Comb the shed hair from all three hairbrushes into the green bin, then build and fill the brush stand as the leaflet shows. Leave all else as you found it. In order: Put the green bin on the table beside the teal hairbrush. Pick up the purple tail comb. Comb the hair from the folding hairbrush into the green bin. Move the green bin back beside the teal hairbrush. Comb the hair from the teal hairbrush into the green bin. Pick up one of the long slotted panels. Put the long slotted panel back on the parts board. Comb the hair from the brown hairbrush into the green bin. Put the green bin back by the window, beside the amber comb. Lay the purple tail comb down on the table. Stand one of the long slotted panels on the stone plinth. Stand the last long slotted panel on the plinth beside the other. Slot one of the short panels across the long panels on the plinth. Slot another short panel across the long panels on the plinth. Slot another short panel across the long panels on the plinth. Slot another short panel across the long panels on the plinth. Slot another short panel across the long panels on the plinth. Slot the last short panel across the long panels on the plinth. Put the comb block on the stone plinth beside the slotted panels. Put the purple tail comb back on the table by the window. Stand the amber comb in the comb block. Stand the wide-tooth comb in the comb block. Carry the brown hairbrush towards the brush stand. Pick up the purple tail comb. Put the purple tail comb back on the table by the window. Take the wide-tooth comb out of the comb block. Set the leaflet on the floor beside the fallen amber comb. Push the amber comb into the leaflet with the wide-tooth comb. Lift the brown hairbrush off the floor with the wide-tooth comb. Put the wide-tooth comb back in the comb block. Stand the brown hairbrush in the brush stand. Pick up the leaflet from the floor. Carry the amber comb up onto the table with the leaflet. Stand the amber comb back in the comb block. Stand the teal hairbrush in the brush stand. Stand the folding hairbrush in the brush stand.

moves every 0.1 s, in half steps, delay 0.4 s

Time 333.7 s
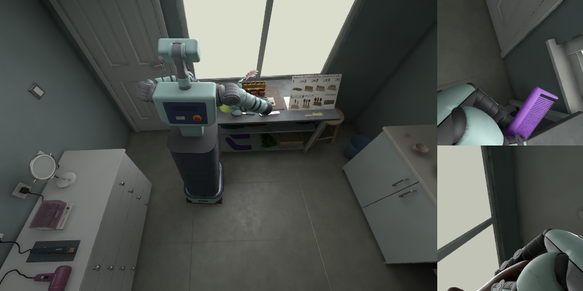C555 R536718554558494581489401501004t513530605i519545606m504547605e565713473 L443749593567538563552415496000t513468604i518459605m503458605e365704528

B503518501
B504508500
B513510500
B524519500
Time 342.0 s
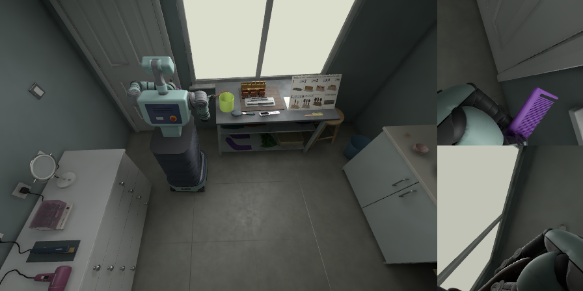C555 R476802609585489551490401494006t513529605i519547607m504549606e458790528 L395796626567538564552415496000t513468604i518459605m503458605e313740577

Rt500490499i500515497m499509500
Rt500494500i500507499
hold
hold
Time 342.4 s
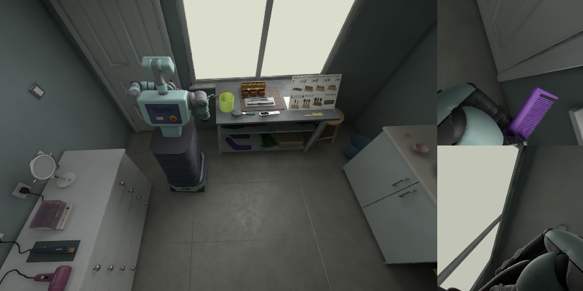C555 R476802609585489551490401494012t513526605i518549607m504552606e458790528 L395796626567538564552415496000t513468604i518459605m503458605e313740577

Rt500501500i500498500
hold
hold
hold
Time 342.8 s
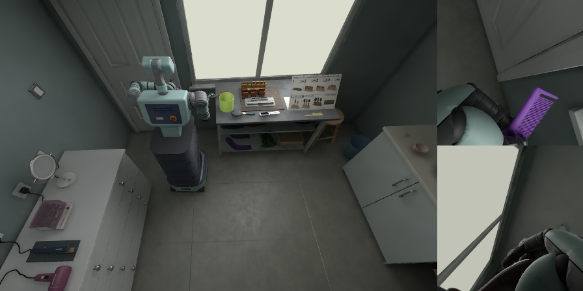C555 R476802609585489551490401494032t513517605i518562606m503561606e458790528 L395796626567538564552415496000t513468604i518459605m503458605e313740577

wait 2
R498496498
R494496494
R487498491
R477500484
R468500478
R460500473
R454504469
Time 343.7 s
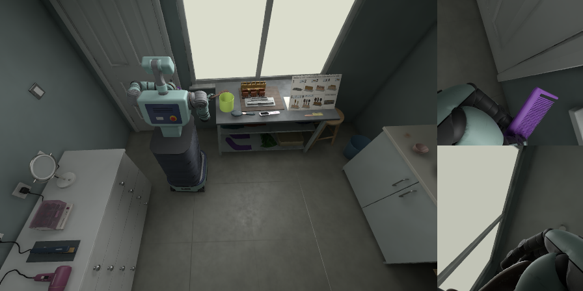C555 R475802609585489551490401494030t513518605i518560605m503561606e458790528 L395796626567538564552415496000t513468604i518459605m503458605e313740577

R452502469e475500492
R454502471e486498495
R466502478e490500501
R481500485e492500503
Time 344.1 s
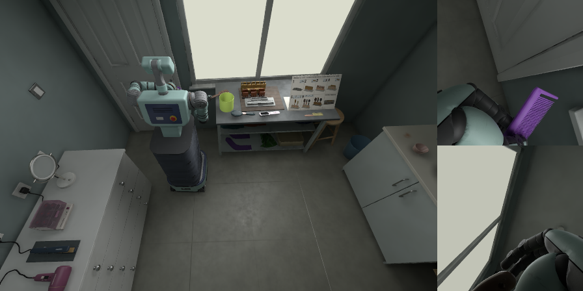C555 R467803604585489551490401494030t513518605i518560605m503561606e454791524 L395796626567538564552415496000t513468604i518459605m503458605e313740577

R491498493e496500502
Re498498504
hold
hold
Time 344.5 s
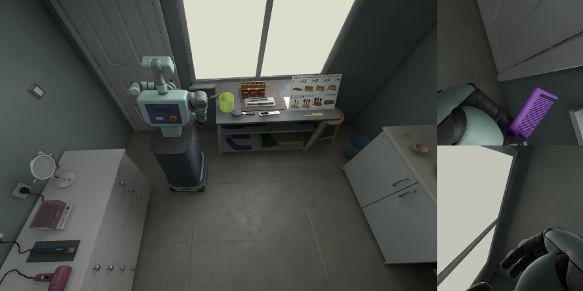C555 R458804599585489552490401494030t513518605i518560605m503561606e450791522 L395796626567538564552415496000t513468604i518459605m503458605e313740577

R496488494 L492488495
R489476491e509504489 L479478492
R483460487e519506485 L463462487
R481444485e518508477 L451448482
R481426485e518508473 L438438476
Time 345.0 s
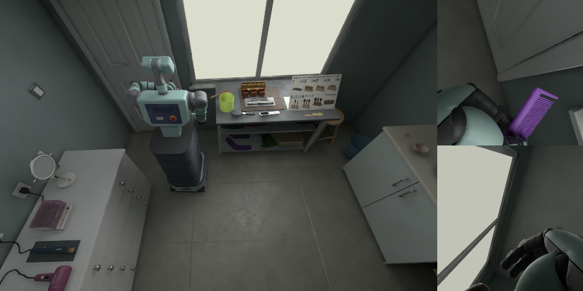C555 R457804599585489551490401494030t513518605i518560605m503561606e450791522 L395796626567538564552415496000t513468604i518459605m503458605e313740577

R485414487e520506474 L430432475
R497412488500498500500e530504478 L426428475
R511418489498494498500e545502479 L430430475
R525438486496488498500e559500478 L438438477
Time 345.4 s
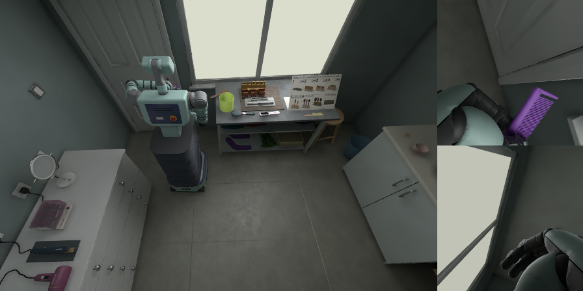C555 R454796596585489551491401494030t513518605i518560605m503561606e453792517 L388789623567538564552415496000t513468604i518459605m503458605e305735575

R537458485496484498500 L451446482
R537478487496484498500e556494472 L467462486
R529492488496488498500 L481476491
R518498493498494500500 L490488497
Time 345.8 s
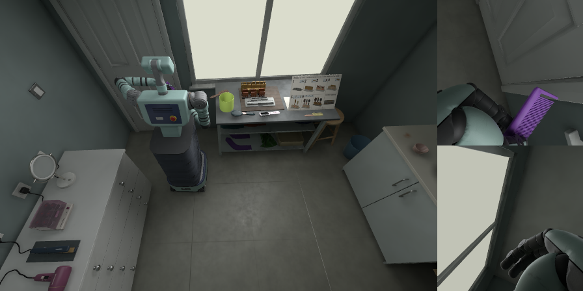C555 R453779594584490553491400496030t513518605i518560605m503561606e460794511 L372774618567538564552415496000t513468604i518459605m503458605e289722567

R506498498500498500500
hold
hold
hold
